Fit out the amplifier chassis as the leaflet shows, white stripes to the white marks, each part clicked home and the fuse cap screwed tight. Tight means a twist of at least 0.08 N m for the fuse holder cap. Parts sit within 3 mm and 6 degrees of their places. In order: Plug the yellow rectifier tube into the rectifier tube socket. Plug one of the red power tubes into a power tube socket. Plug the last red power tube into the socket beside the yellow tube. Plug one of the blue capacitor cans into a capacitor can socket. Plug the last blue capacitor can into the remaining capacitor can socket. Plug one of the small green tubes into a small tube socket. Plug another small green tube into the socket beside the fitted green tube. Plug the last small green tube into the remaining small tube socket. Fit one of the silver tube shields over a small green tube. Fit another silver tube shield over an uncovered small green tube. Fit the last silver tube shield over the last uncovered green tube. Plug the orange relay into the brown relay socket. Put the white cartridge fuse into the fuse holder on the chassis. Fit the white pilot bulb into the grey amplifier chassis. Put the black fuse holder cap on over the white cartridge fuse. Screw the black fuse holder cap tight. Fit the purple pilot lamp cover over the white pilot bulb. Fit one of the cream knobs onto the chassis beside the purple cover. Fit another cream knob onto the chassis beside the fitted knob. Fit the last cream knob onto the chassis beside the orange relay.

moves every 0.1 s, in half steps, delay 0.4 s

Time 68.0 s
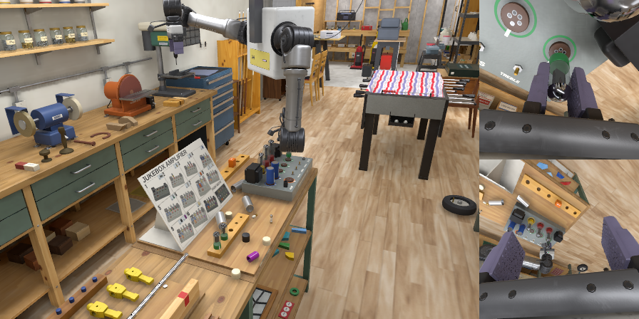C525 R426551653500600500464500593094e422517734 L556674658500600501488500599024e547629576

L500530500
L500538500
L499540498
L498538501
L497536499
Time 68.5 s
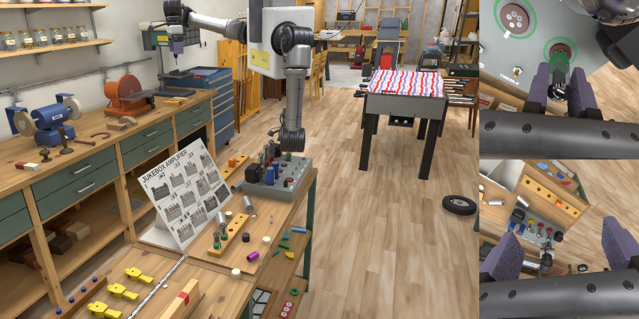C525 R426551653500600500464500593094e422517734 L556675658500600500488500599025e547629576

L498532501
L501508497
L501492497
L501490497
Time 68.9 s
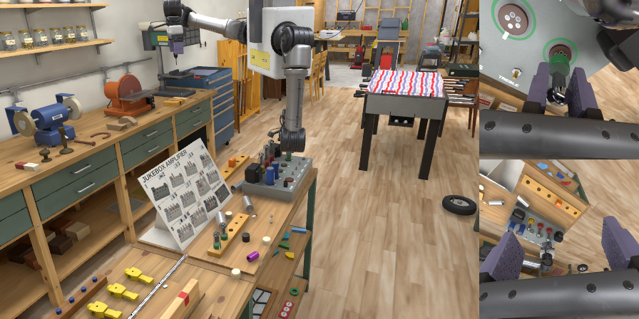C525 R426552653500600500464500593094e422517734 L556676658501600500489500599025e548629576

hold
hold
hold
L501484497e496500502
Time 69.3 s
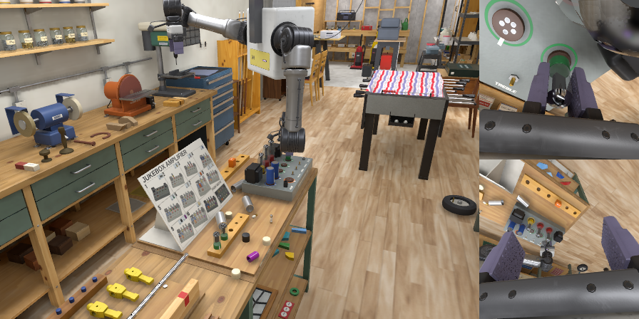C525 R426551653500600500464500593094e422517734 L555679658500600500489500599024e548629576

L503478497e496500502
L501474497e498500501
L501484497
L500490500
hold
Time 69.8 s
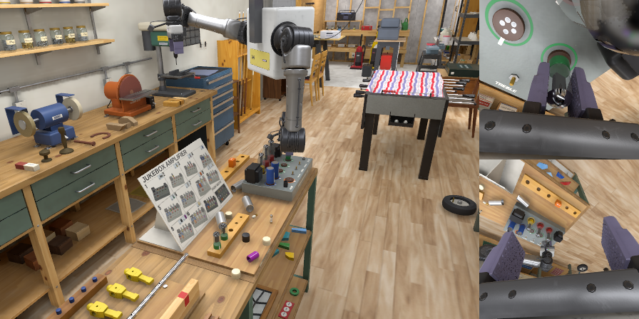C525 R426551653500600500464500593094e422517734 L555678658501600501489499599024e547629576

hold
hold
hold
hold
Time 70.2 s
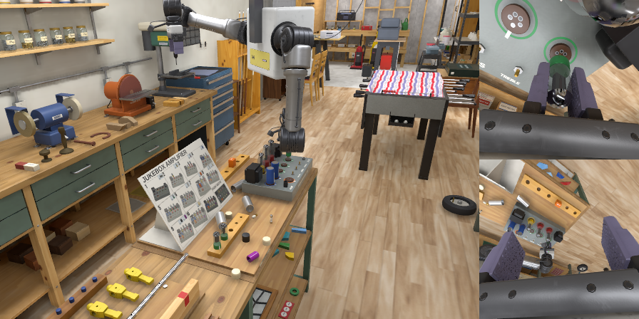C525 R426551653500600500464500593094e422517734 L556674657500600500488500599024e547629576

L501500502
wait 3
L498506501
L499510503499502498500
L499510503
L501510502
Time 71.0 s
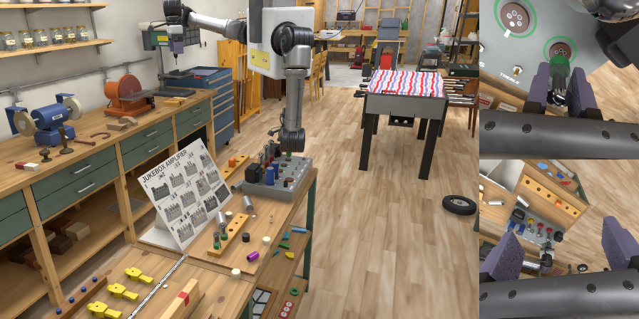C525 R426551653500600500464500593094e422517734 L556674658500600500488500599024e547629576

L500510500
L500512500
L502516499
L502516499
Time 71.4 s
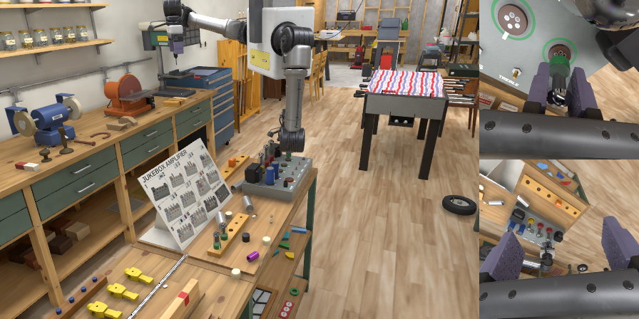C525 R426551653500600500464500593094e422517734 L556676658501600500489500599024e547629577

L502516499
L502518499
L502522499
L502524499e494500501
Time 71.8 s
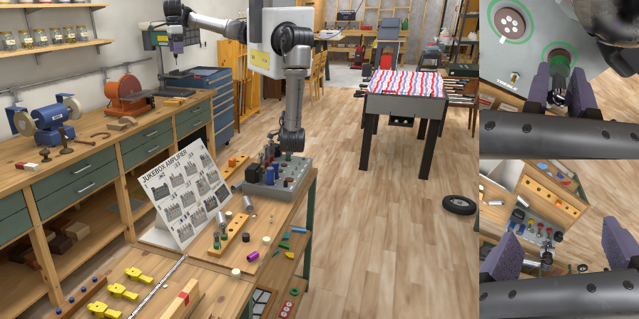C525 R426551653500600500464500593094e422517734 L555678658501600500489500599024e547629577

hold
L502522499
L502512499
L502504499
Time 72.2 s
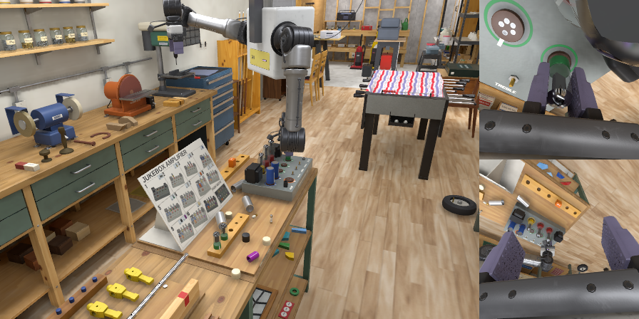C525 R426551653500600500464500593094e422517734 L555680658501600500489500599024e548629577

L502502499
hold
hold
hold
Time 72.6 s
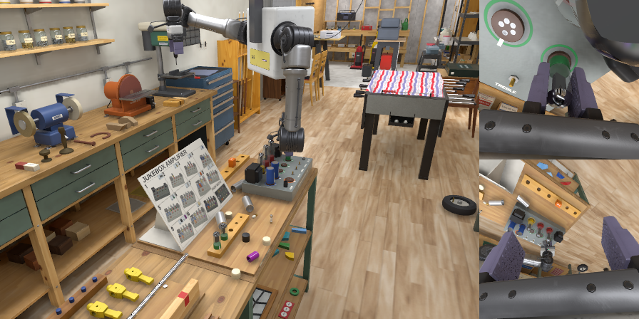C525 R426551653500600500464500593094e422517734 L555680658501600500489500599024e547629577

L502500499
L502498499
hold
hold
L502498499500500500514
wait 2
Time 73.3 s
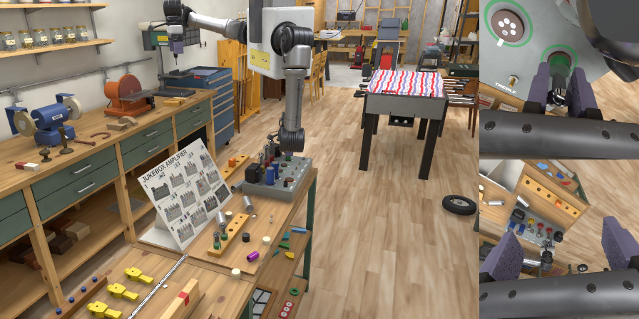C525 R426551653500600500464500593094e422517734 L555680658501600500489500599024e547629576

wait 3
L500492500
L500476500
L500458500
L498446501e495502502
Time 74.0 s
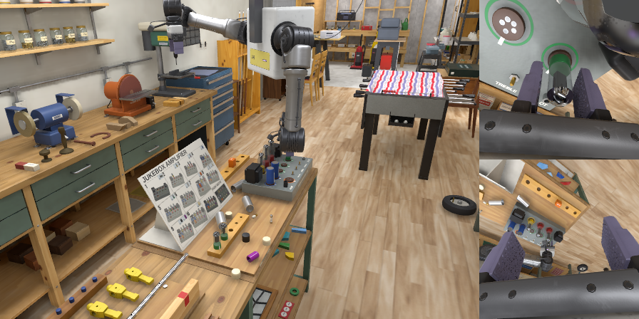C525 R426551653500600500464500593094e422517734 L556679658501600500489500599038e547629576

L491444484e488498488
L476448456500504500500e479490459
L460462419e472478423
L446476393498506501500e468464394
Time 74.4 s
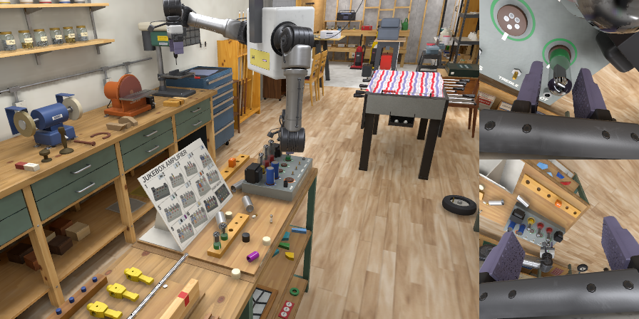C525 R426551653500600500464500593094e422517734 L556675658501600500489500599038e547629576

L439488378498506501500e467450377
L437498375500506500500e472438373
L437502375500506500500e477428375
L436504375500506500500e486416379
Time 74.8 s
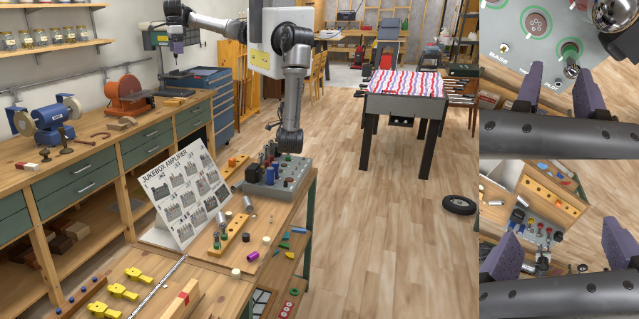C525 R426551653500600500464500593094e422517734 L551664650501600501491499600038e544627568

L436506375500506500500e494408389
L438506376498506501500e502406401
L438506376498506501500e508404411
L436506377500506500500e513404422
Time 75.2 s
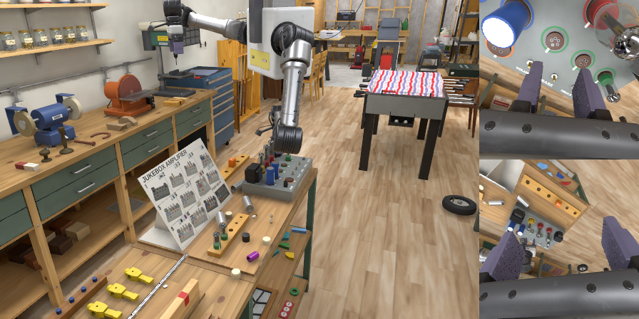C525 R426551653500600500464500593094e422517734 L539663624501600500495500600038e538615542

L436506375500506500500e518408433
L437504375500506500500e519412444
L438504376500506500500
L436506377500506500500
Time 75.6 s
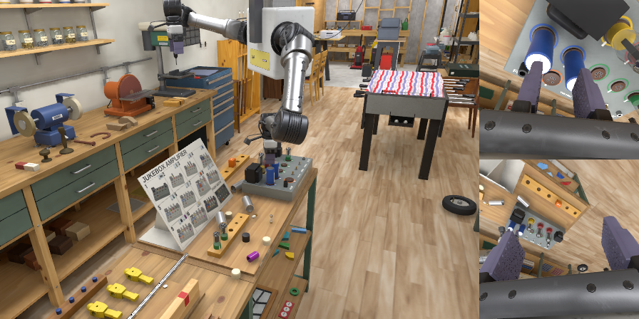C525 R426551653500600500464500593094e422517734 L526664599501600500500500600038e538595521

L436506377499506503500
L438506376499506503500
L437506375500506500500
L436506375500506500500e491464489
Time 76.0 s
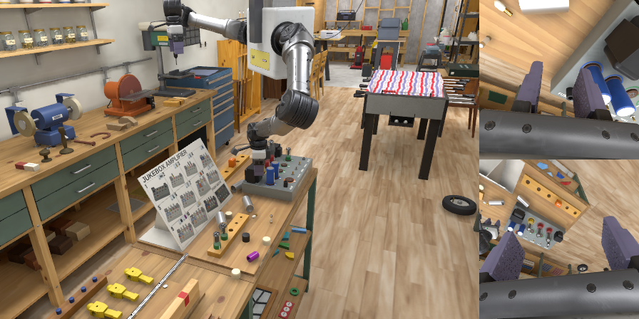C525 R426551653500600500464500593094e422517734 L512665573501600500504500600038e541577509

L436508377500506500500e482472493
L436512377498506501500e477482497
L441518382498506501500e470496502
L444524389500506500500
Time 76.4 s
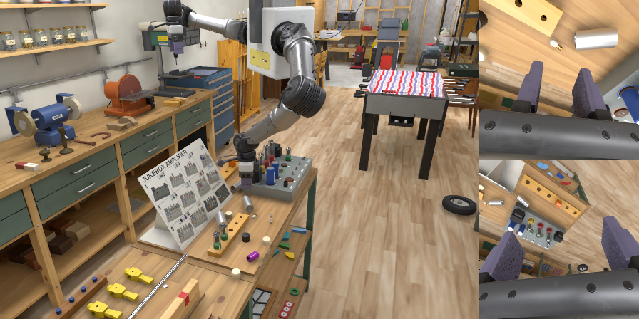C525 R426551653500600500464500593094e422517734 L500666547500600500508500600038e544567505

L456530410500506500500
L471532445
L488528477
L498514495498502501500
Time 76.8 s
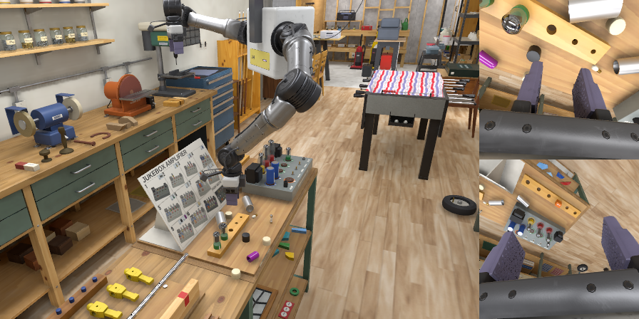C525 R426551653500600500464500593094e422517734 L486669522500600500512500599038e539563504

hold
L500500500
hold
L500510500
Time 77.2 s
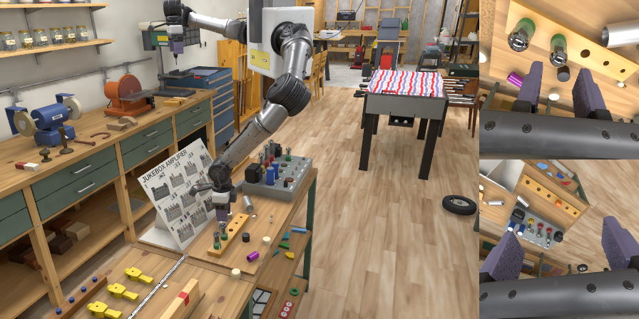C525 R426551653500600500464500593094e422517734 L480675509500600500515500599038e533567506

L500524500
L501540502
L501550502
L498550501
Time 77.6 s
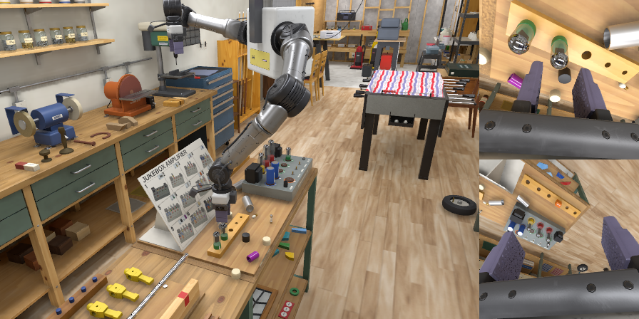C525 R426551653500600500464500593094e422517734 L480675509500600500516500599038e533567506

L500544500
L500530500
hold
hold
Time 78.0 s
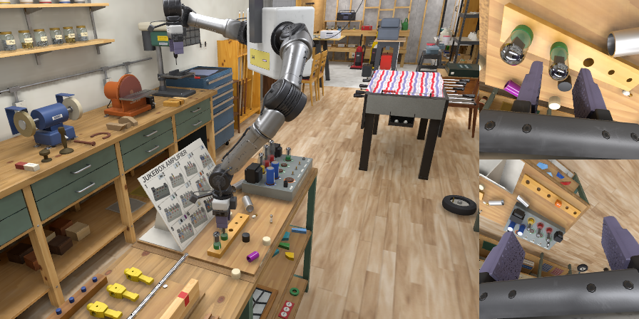C525 R426551653500600500464500593094e422517734 L480682509500600500516500599038e530572509

L500500500
L500500500500500500462
hold
hold
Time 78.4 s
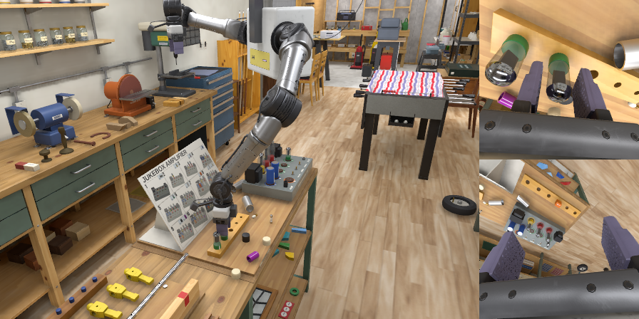C525 R426551653500600500464500593094e422517734 L480689509500600500516500599038e528577511

L500500500
hold
hold
hold
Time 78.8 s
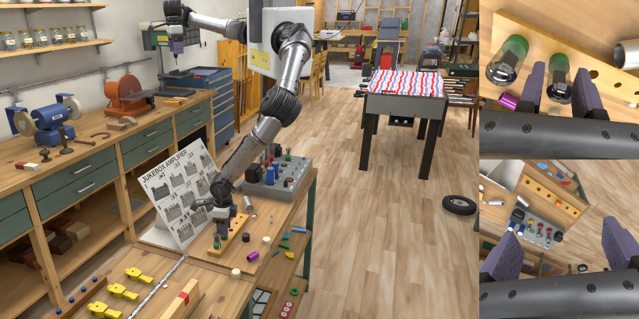C525 R426551653500600500464500593094e422517734 L480689509500600500516500599030e528577511

hold
L500486500
L503470501e507474486
L512450508e520458476
L528440523500502500500e537450470
L558442546502504499500
L586450569502506499500
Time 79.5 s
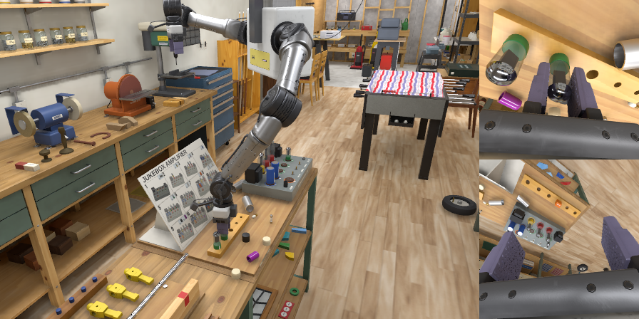C525 R426551653500600500464500593094e422517734 L480688509500600500516500599024e528576511

L602462581502506499500
L607472588500506500500
L608480590500506500500
L606486591502506499500e556492499
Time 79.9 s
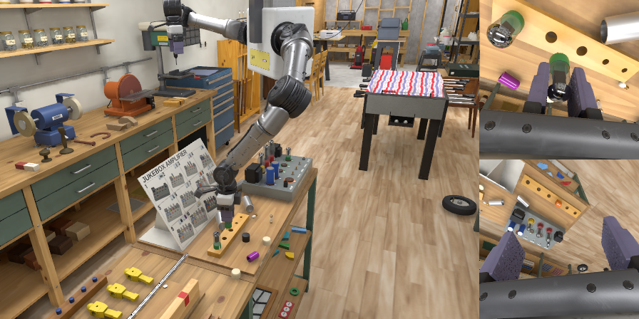C525 R426551653500600500464500593094e422517734 L485677514500600500517501599024e536567505

L603488594502506499500e545498502
L599488598500506500500
L590488604500506500500
L583488612502506499500
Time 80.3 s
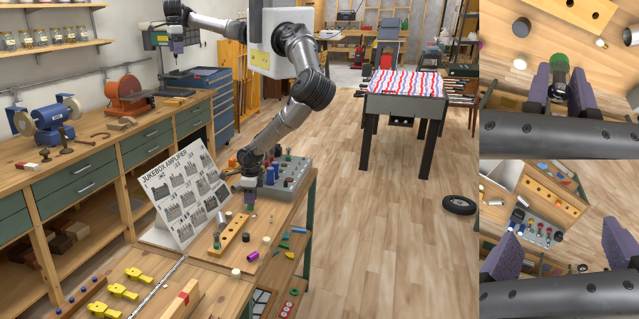C525 R426551653500600500464500593094e422517734 L507670531499600499521501598024e552562503

L573488619502506499500
L562488624500506500500e482566523
L551488628500508500500e468584532
L542486633500508500500e461600546
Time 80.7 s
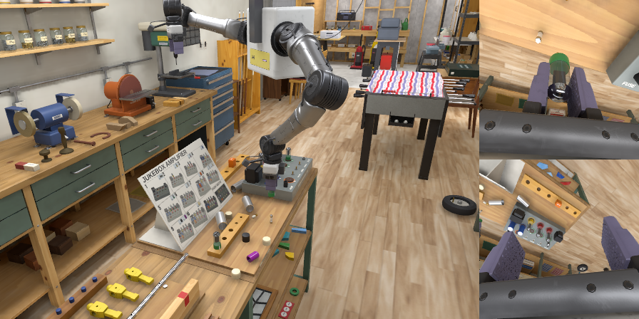C525 R426551653500600500464500593094e422517734 L527667551499600500525501597024e560563504

L533488637500506500500
L522488637500506500500
L514490638502506499500e456620598
L511494637502506499500e458614611
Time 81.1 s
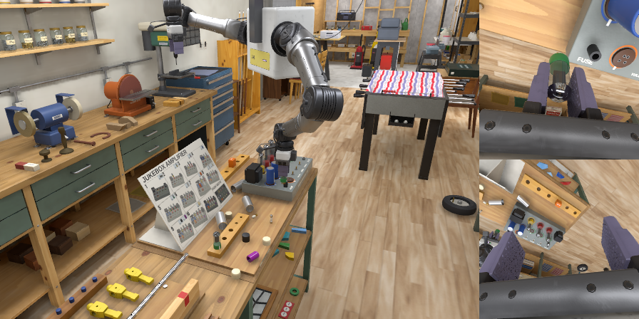C525 R426551653500600500464500593094e422517734 L540665576499600500530500595024e558576509

L511500637500506500500e464606626
L511510637500506500500e474594634
L508528626500506500500e482574626
L506544607500506500500e490554610
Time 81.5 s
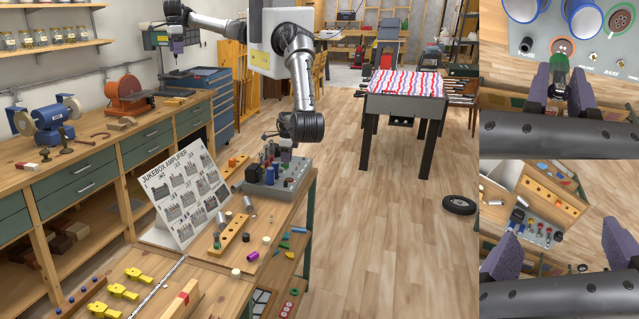C525 R426551653500600500464500593094e422517734 L546662605499600500534500594024e550601524

L504548568e493530569
L503540531502502499500
L501524506
L500508500
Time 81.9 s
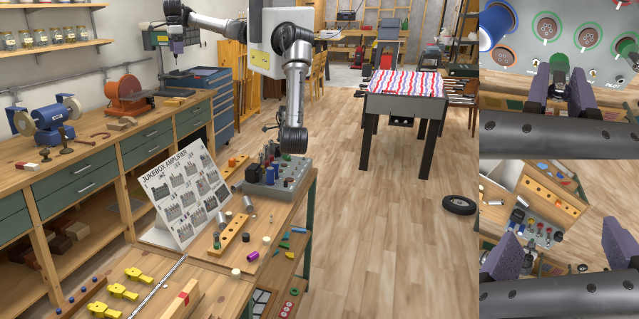C525 R426551653500600500464500593094e422517734 L548665632499600500538500592024e544620551

hold
hold
hold
L499504498
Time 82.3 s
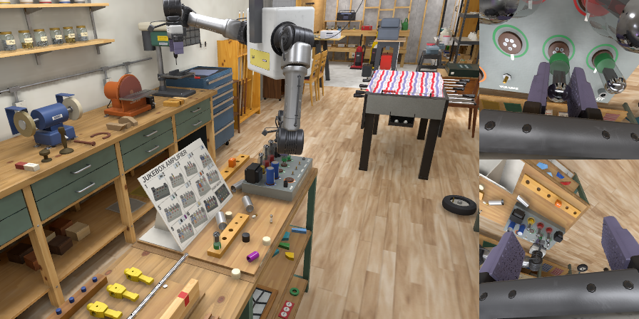C525 R426551653500600500464500593094e422517734 L548673642499600500540500592024e543624560

L499506498
L499508498
L500508500
L500512500
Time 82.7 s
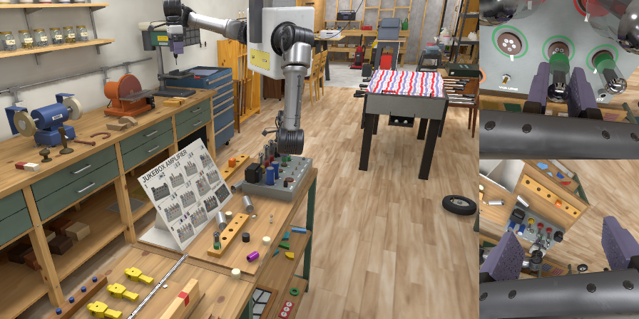C525 R426551653500600500464500593094e422517734 L548673642499600501540500592024e543624560

L500514500
L500514500499502498500
L500514500
L502516499
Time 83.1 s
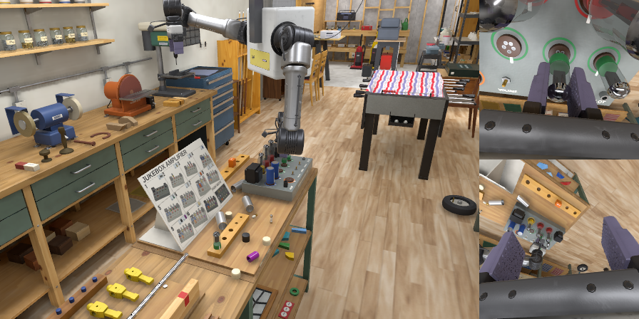C525 R426551653500600500464500593094e422517734 L548675642499600501540500592024e543624560

L502516499
L502518499
L502520499
L502520499
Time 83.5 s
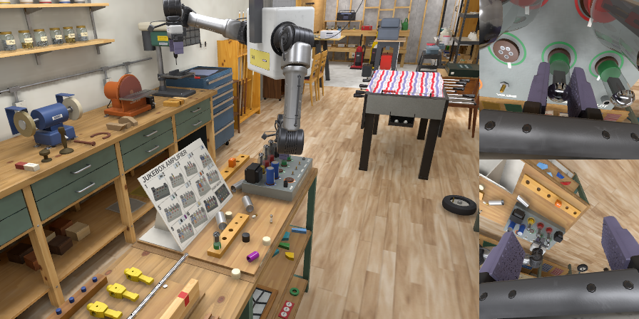C525 R426551653500600500464500593094e422517734 L548677642500600500541500591024e543624560

L502518499
L502512499
L502504499
L502502499
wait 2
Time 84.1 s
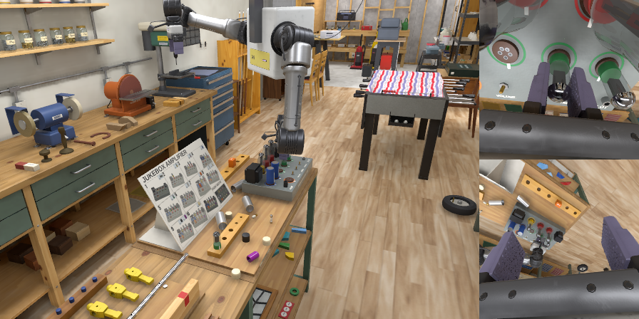C525 R426551653500600500464500593094e422517734 L548678642500600500541500591024e543624561

hold
L502500499
L500498500
hold
hold
L500498500500500500514
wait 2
